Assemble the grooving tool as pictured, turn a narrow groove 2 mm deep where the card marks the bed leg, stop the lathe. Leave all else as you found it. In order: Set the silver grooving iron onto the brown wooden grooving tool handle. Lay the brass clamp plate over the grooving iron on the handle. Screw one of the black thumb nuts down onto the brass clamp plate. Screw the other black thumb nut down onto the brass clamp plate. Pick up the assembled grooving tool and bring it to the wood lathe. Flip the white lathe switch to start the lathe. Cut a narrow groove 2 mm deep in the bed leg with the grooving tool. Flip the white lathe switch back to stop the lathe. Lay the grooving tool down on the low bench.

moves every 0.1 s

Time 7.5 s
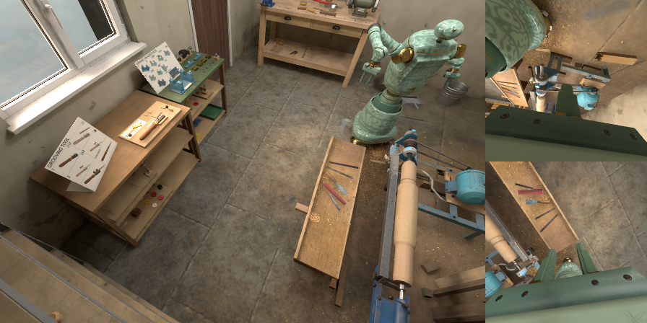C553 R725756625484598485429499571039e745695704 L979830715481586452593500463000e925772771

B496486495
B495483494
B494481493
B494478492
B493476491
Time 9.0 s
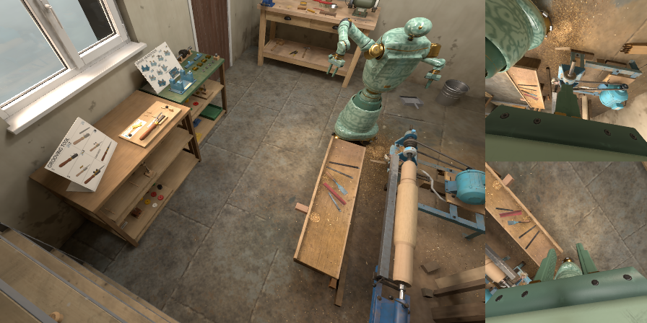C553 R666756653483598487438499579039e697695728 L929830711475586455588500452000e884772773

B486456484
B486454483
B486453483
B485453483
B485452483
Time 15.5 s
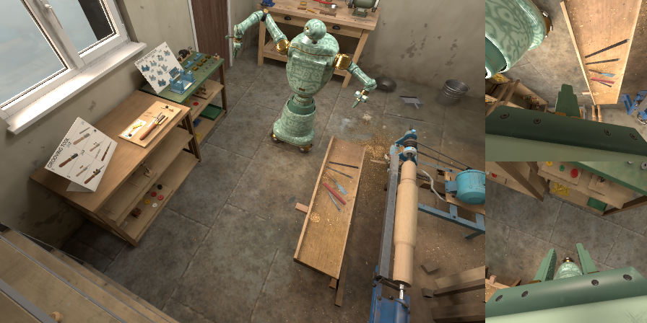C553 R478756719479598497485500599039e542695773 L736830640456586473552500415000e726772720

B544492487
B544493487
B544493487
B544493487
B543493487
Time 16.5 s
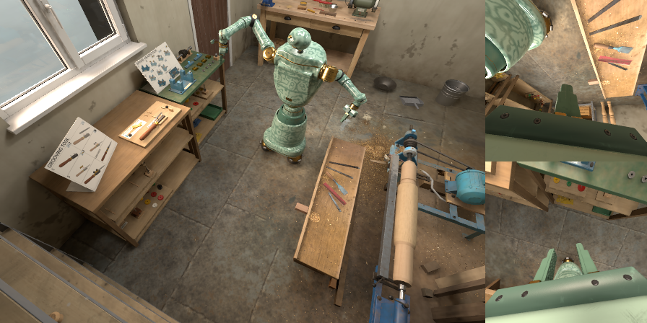C553 R450756699479598499495500600039e518695746 L699830596454586477544500410000e697772676

B539493488
B539493488
B538494489
B536494490
B534494490
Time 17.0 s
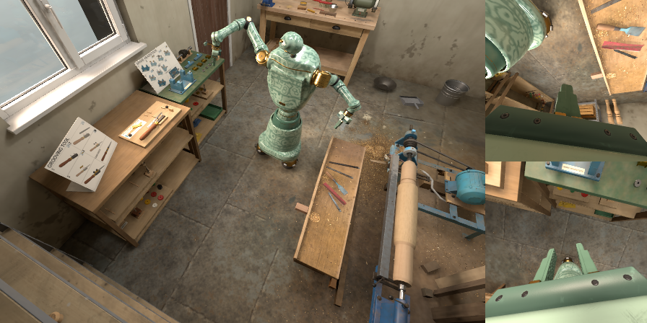C553 R437756691479598500499499600039e507695735 L681830578453586479540500408000e683772658

B532495490
B531495490
B530495491
B528495492
B527496492
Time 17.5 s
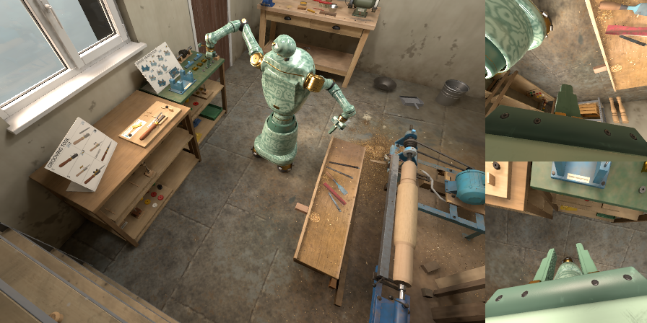C553 R426756685479598501502499600039e498695727 L667830564452586481537500407000e671772643

B525496493
B523496493
B520497494
B519497494
B517497495
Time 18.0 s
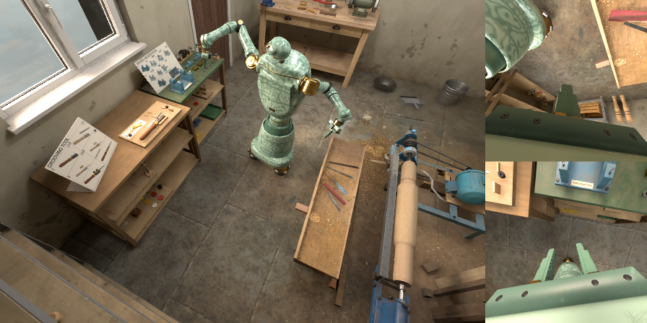C553 R419756682479598501505500600039e491695721 L656830554451585482535500406000e662772633

B515498496
B512498496
B510498496
B508499498
B506499499
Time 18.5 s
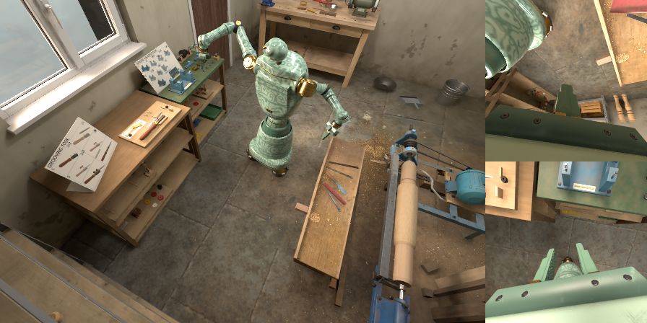C553 R415756680479598502506500600039e487695718 L651830550451586482534500406000e657772628

B504499499
hold
B501500499
B503501499
B505501499
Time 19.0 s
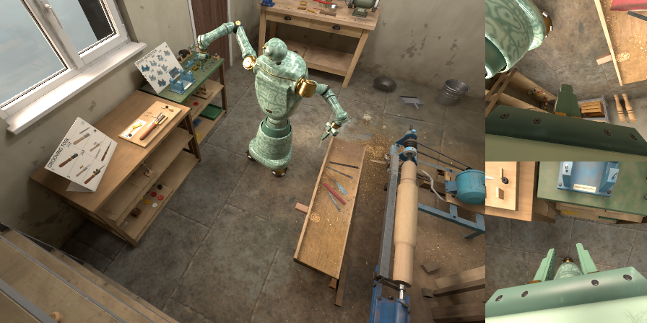C553 R414756679479598502506500600039e486695717 L650830548451585482533500406000e656772626

B507502498
B509502497
B512503497
B514503496
B516503495
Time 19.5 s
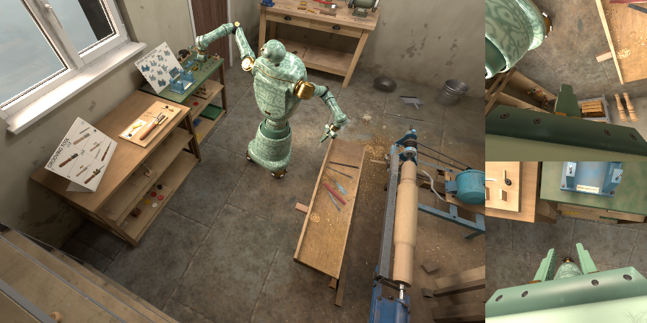C553 R412756676479598502508500600039e485695713 L646830542451586483532500405000e653772620

B518504495
B520505494
B522505493
B524505493
B526505493
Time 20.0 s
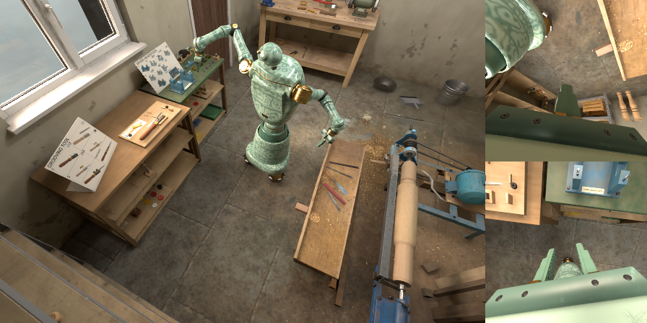C553 R407756669479598503510500600039e481695705 L638830530451586484530500405000e647772609

B528506492
B529506492
B531507491
B533507490
B534507490
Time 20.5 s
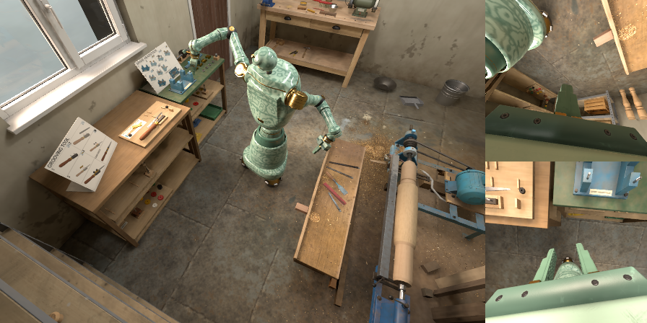C553 R401756660479598503513500599039e476695694 L626830513450586486527500404000e638772592

B535508490
B536508490
B538508489
B540508489
B540508488
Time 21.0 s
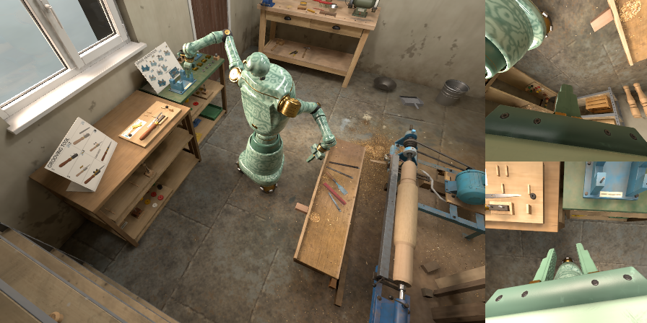C553 R391756649479598504517500599039e468695680 L612830493450586488523500403000e627772572

B540509488
B542509488
B542509488
B543509488
B544509487
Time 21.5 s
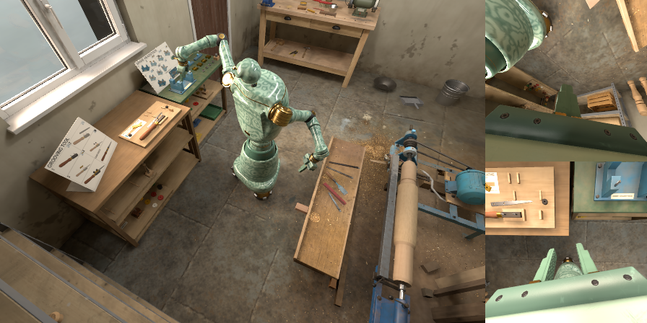C553 R381756637479598505522500598039e459695665 L594830471449586490519500402000e613772549

B544509487
B544510487
B543510488
B544509488
B544509487
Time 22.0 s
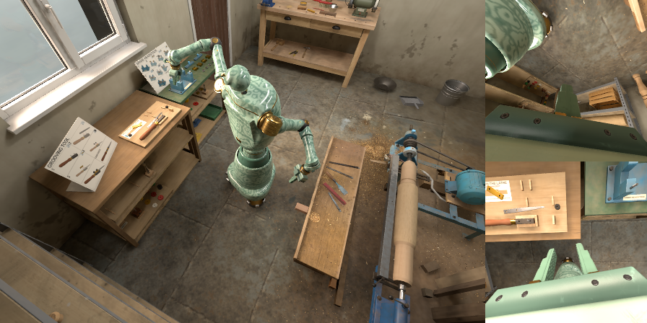C553 R370756625479598506526500597039e449695649 L575830449449585493514500401000e597772527

B544509487
B544509487
B543509488
B542509488
B541509488
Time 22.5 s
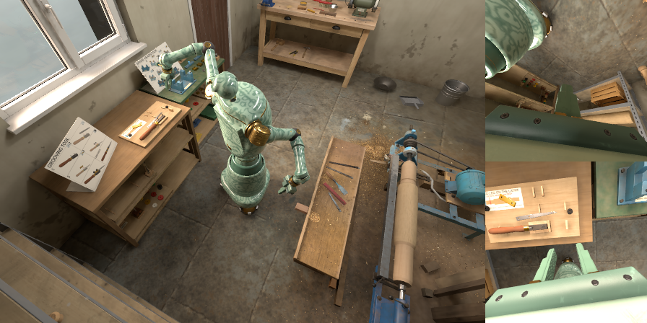C553 R358756614480598507531500595039e439695634 L554830429448586495509500400000e581772505

B541509488
B540508488
B539508489
B538508489
B537508489
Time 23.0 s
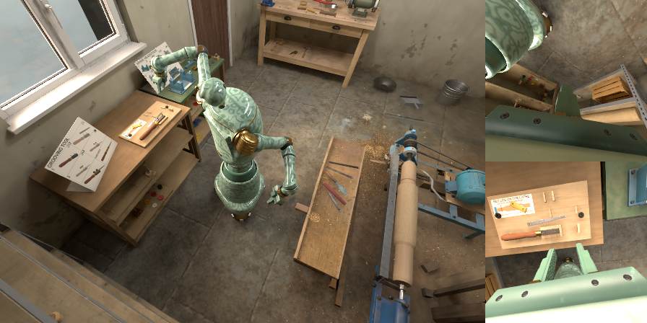C553 R347756605480598508535500594039e428695621 L535830411448586497505500400000e565772486

B536508490
B534507490
B533507490
B531507491
B529506492
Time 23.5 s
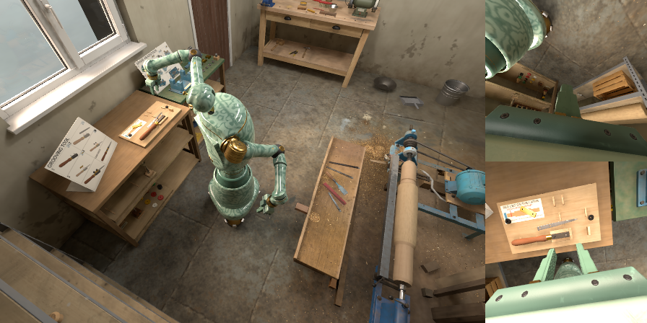C553 R338756597480598509538499592039e419695610 L519830397448586499501500400000e550772470

B528506492
B526506492
B524505493
B522505494
B520504494
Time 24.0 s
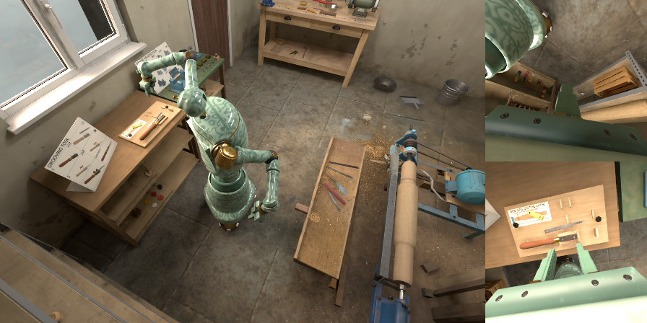C553 R330756591481598509541500591039e412695602 L506830387448586501499500400000e539772459

B518504495
B516504496
B514503496
B512502496
B510502497
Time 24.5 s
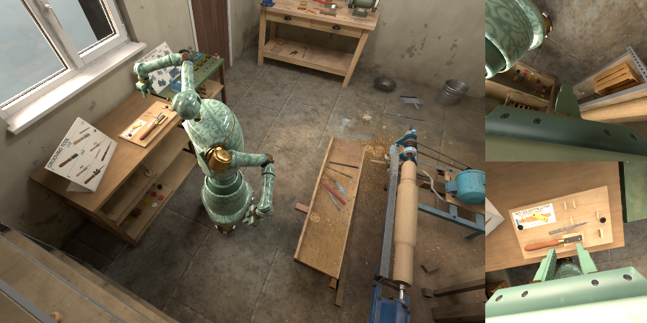C553 R326756588481598509542500591039e407695598 L498830381448586501497500400000e532772452

B507502498
B505501499
B503501499
hold
hold
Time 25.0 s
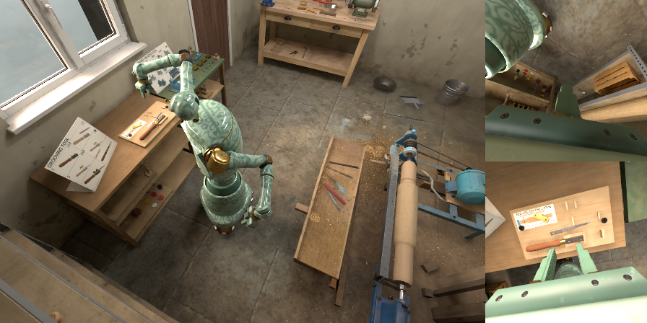C553 R325756587481598510542499591039e406695596 L497830379448586502497500400000e530772450

hold
hold
hold
B504500500
B512499500
B519498499
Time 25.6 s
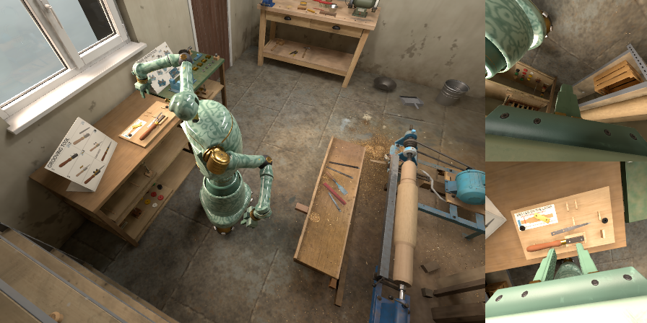C553 R324755587480598509542500591039e404695595 L495830379448585501497500400000e528772449

B520498499
B515499500
hold
hold
hold
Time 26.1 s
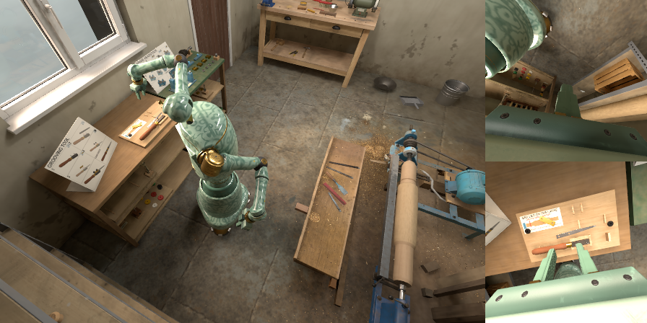C553 R318756584481598510542500591039e399695593 L489830376448586502497500400000e523772446

hold
hold
hold
hold
hold
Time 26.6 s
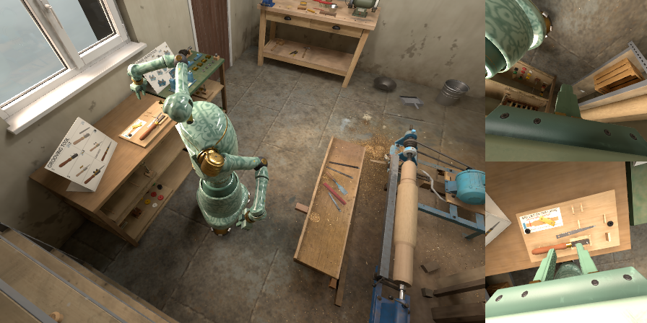C553 R318756584481598509542500591039e399695593 L489830376448586502497500400000e523772446

R501504499498496496496
R501510498497490491490
R501520497496481487500
R500528497496472486500
R498534497498465490500
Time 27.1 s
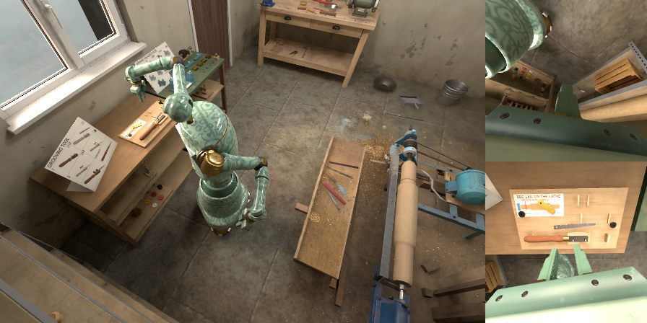C553 R318764583496600501517499599029e391701595 L489830376448586502497500400000e523772446

R497538497499461495500
R497540497500460498500e489533510
R496540497500459500500
R495540497500458500500
R495539497500459500500
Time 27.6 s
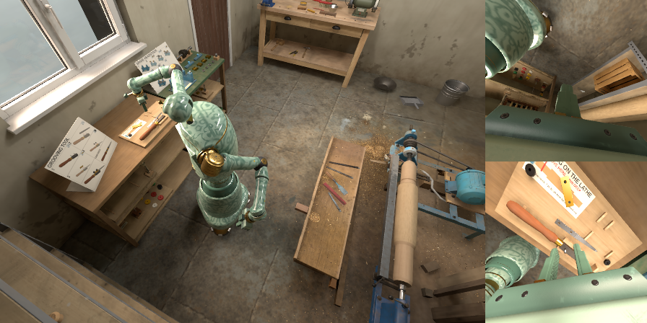C553 R316785582501600500445500584029e384716599 L489830376448586502497500400000e523772446

R496538497500460501500
R496535498499463501500
R498526499500472500500
R498517499500482500500
R499508499500491501500
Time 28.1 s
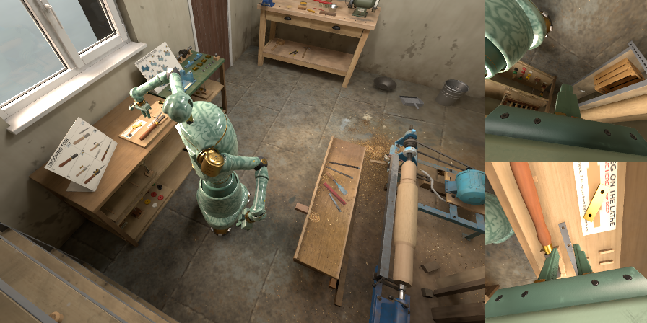C553 R314801580501600500408501540029e379723599 L489830376448586502497500400000e523772446

R500502500
hold
hold
R500505500
R500513500
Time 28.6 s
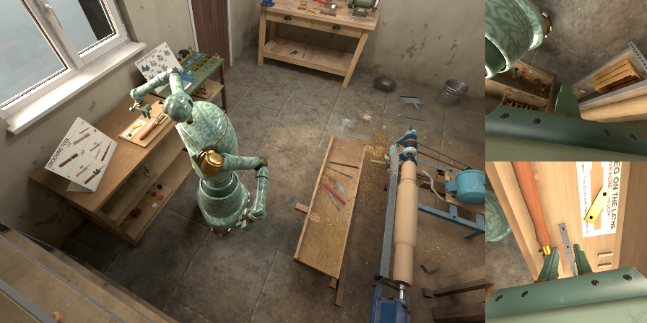C553 R314803580500600500407500537029e379723599 L489830376448586502497500400000e523772446

R500522500
R500528499e492511499
R501527499
R500521500
R501515500
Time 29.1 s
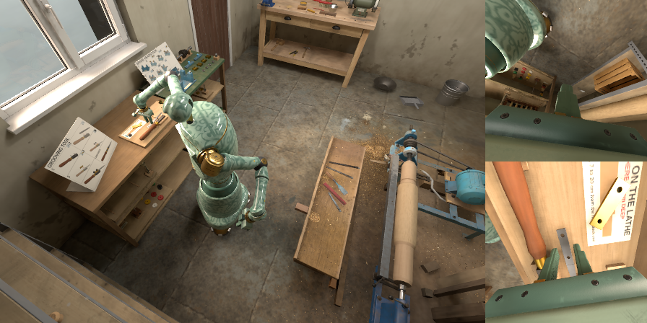C553 R314816580500600500407500537029e375728599 L489830376448586502497500400000e523772446

R501511500
R500509500
R500508500
R500506500
R501506500
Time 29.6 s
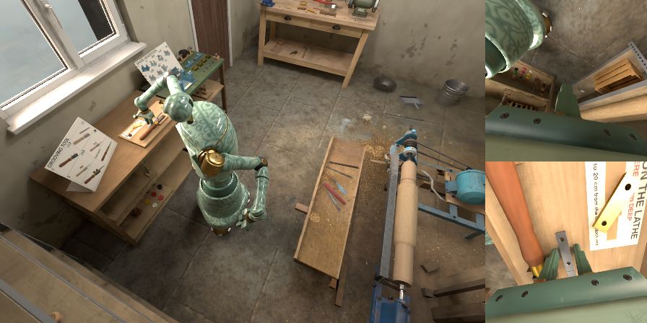C553 R314820580499600500407499538028e373728598 L489830376448585502497500400000e523772446

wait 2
R501505500
R501504500
R501502500
R501501500
R501500500
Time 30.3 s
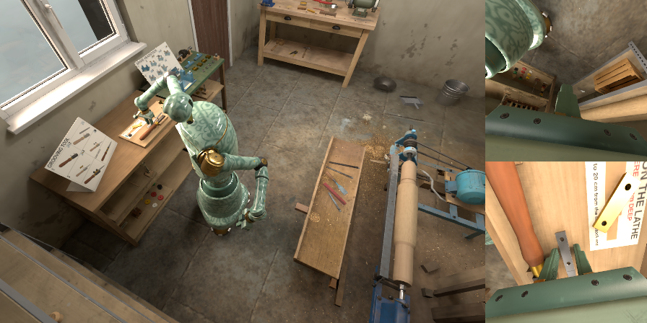C553 R314820580499600500407499538029e374728598 L489830376448586502497500400000e523772446

R501499500
hold
R500499500
R500499500500500499471
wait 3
R500498500
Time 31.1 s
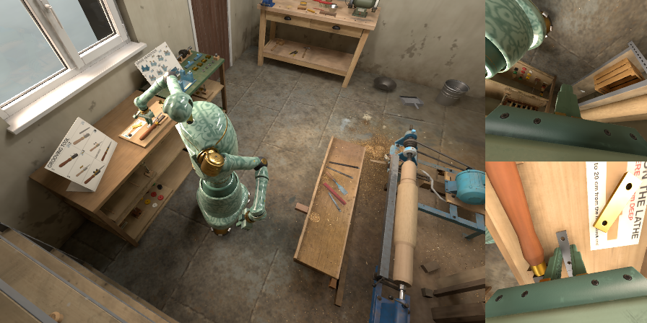C553 R314819580500600500407500538017e373728598 L489830376448586502497500400000e523772446

R500493500
R500486500
R501476500
R503468501
R511465503500502500500
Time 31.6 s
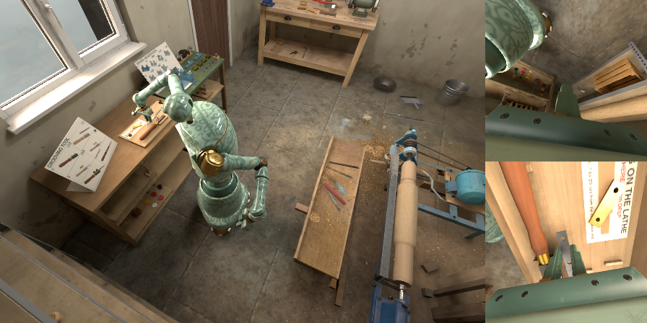C553 R314810580500600500407500538017e377725599 L489830376448586502497500400000e523772446

R518467505500504500500
R521478505500504500500e524489504
R519490504500503499500
R511498502
hold
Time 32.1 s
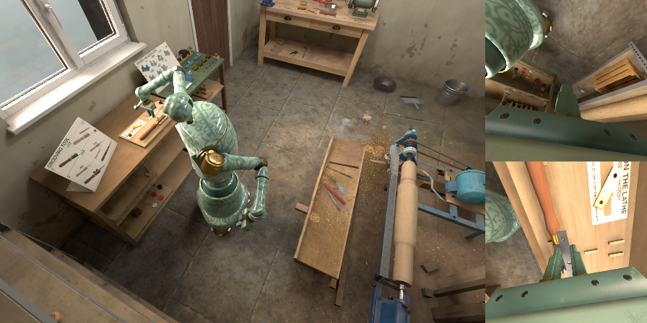C553 R323800582500600500410500543017e388720601 L489830376448586502497500400000e523772446

hold
hold
R504500503
R509500507
R514501512
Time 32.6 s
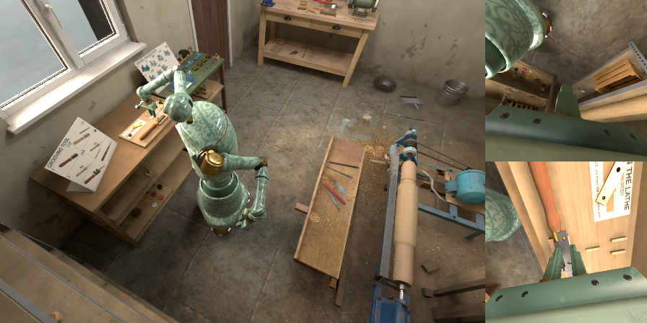C553 R325801584500600500410500543017e389719601 L489830376448586502497500400000e523772446

R519503516
R519504515
R516504513
R510504508
R505503504
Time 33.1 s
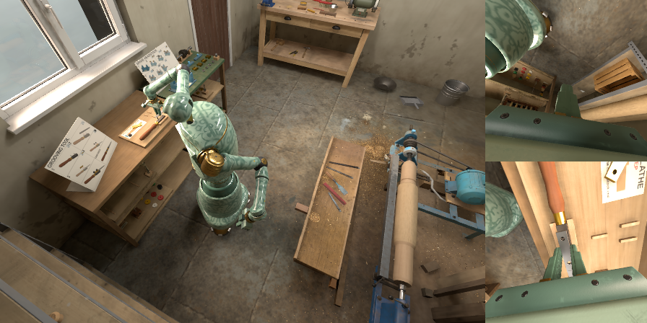C553 R333803591500600500410500543017e397717601 L489830376448586502497500400000e523772446

hold
R500500500
R500501500
R500503500
R500505500e500504501
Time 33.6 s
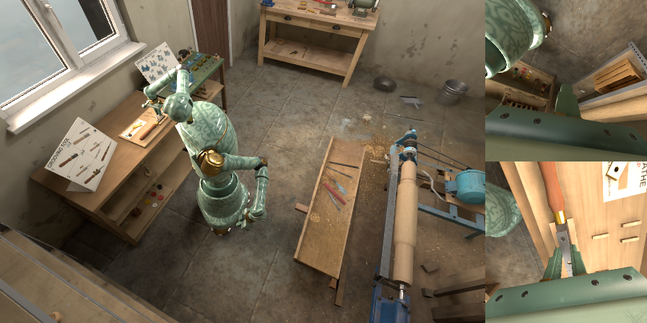C553 R333804591500600500410500543017e397717601 L489830376448586502497500400000e523772446

R500507500500500501500e500505501
R500508500e499505501
R501508500
R500508500
R500508500
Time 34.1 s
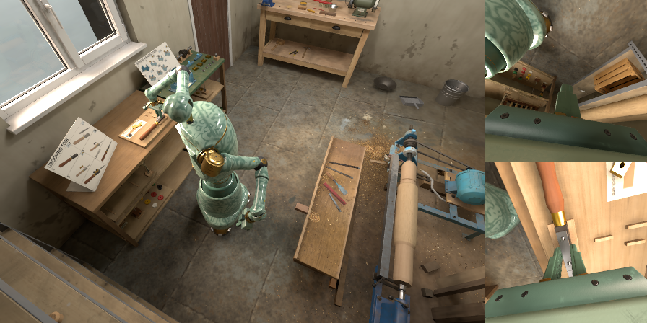C553 R333809591499600500410500543017e396719602 L489830376448586502497500400000e523772446

R500506500
R500503500
R500501500
hold
hold
R500500500
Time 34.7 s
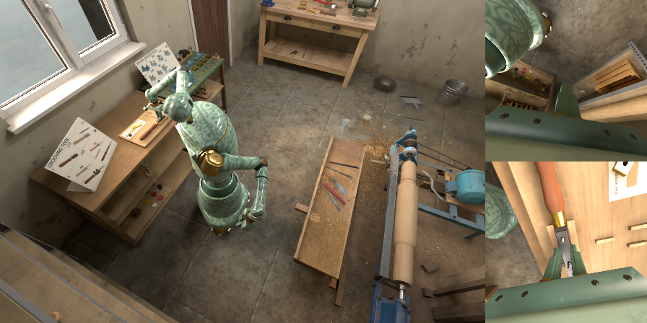C553 R333811591499600500410500543017e395720602 L489830376448586502497500400000e523772446

R500501500
R500503500
R500503500
R500503500
hold
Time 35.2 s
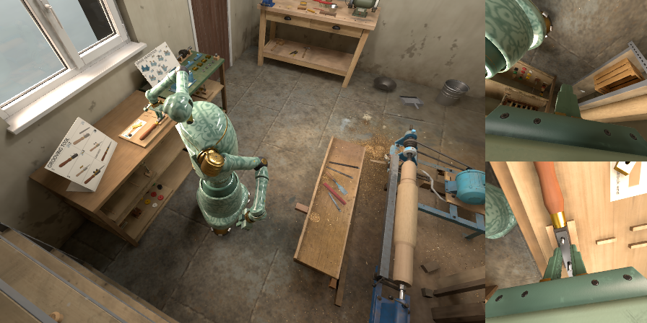C553 R333812591500600500410500543017e394720602 L489830376448585502497500400000e523772446

hold
R500502500500500500512
hold
hold
hold
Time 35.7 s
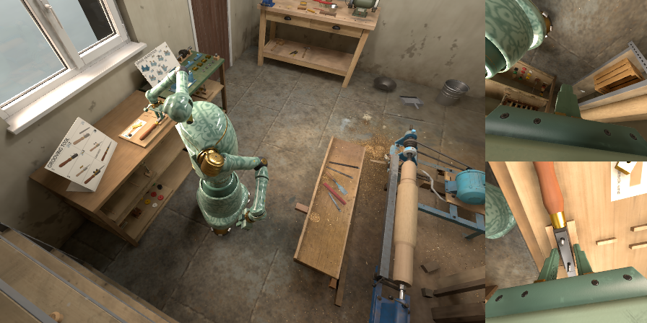C553 R333813591500600500410500543029e394720602 L489830376448586502497500400000e523772446

R501498500
R500494500
R500488500
R499479499
R495473498500502500506
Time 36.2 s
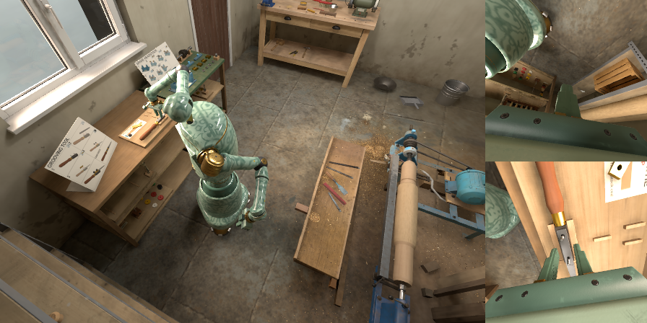C553 R333806591499600500410499543030e396718602 L489830376448586502497500400000e523772446

R483479494500507499500e490499499
R469488489500512499500e473506498
R457496485500516500500e462511496
R452500483500519500500e457516494
R450501482500520500500
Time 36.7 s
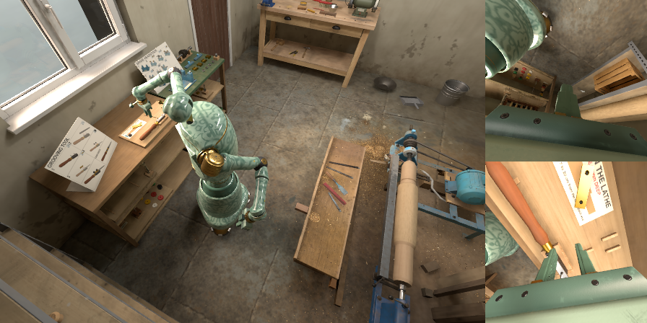C553 R313801584501600500424501565035e382722600 L489830376448586502497500400000e523772446

R450501482501520500500
R451501482501520501500
R453501483501519501500
R463501487501515501500
R474501491500510501500
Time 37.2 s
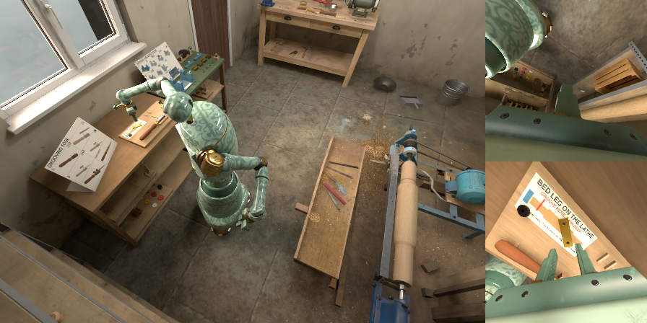C553 R290802576501600500449501586035e360735592 L489830376448586502497500400000e523772446

R487499496
R496499498
hold
hold
R500505501
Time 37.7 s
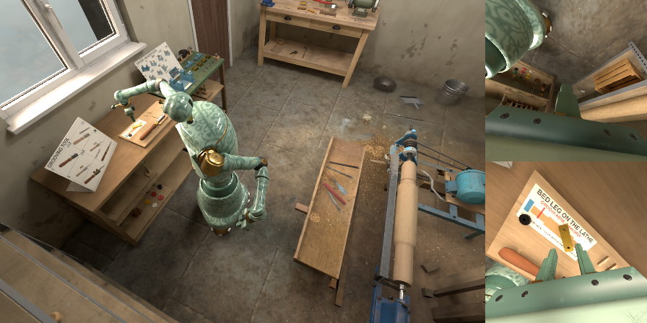C553 R288802575500600500451500587035e358736590 L489830376448586502497500400000e523772446

R500512501
R501520501500501500500
R501526501
R501527500
R501524500
